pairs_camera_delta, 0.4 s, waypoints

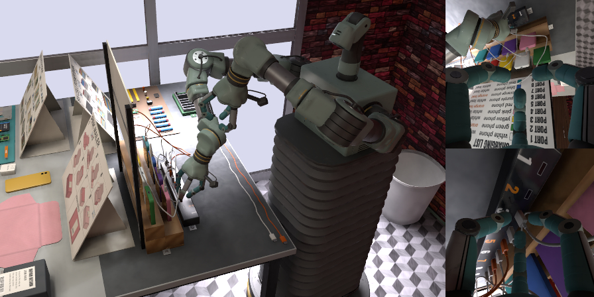R -136 154 1569, -43 79 43, -87 -22 -45, 26, tips 0 -21 147, 19 11 147, -17 10 146. L -16 -75 1272, -35 68 65, 40 73 -55, 30, tips 0 26 132, 19 -11 133, -19 -11 133. Base. Camera 1116, 3 -81 -59

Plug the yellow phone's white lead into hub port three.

R: position x=+21 y=-21 z=-8 rotation rx=+0.1 ry=+0.0 rz=+0.0 grip=+10 thumb thumb_x=+0 thumb_y=-4 thumb_z=+0 index index_x=+4 index_y=+2 index_z=+0 middle middle_x=-12 middle_y=+5 middle_z=+1 | L: position x=+70 y=+75 z=+65 rotation rx=-4.1 ry=+11.3 rz=+2.3 grip=-10 thumb thumb_x=+0 thumb_y=-6 thumb_z=+0 index index_x=-3 index_y=+2 index_z=+0 middle middle_x=+3 middle_y=+2 middle_z=+0 | base forward=+0 left=+0 turn_left=+0.0
